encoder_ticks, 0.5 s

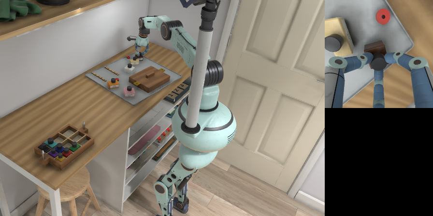R joints 30 73 37 1 56 46, 646 -380 56, 16 -11 -98, 22 -96 14, 23, tips 0 -20 145, 17 10 144, -16 9 145. Torso joints 321. Base. Camera -463 1268 1115, 37 -71 -60, -83 -54 13
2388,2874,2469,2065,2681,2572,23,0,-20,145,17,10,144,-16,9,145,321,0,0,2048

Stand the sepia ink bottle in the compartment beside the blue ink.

2387,2815,2506,2064,2701,2573,7,0,-5,138,-1,-1,134,3,-2,132,321,0,0,2048
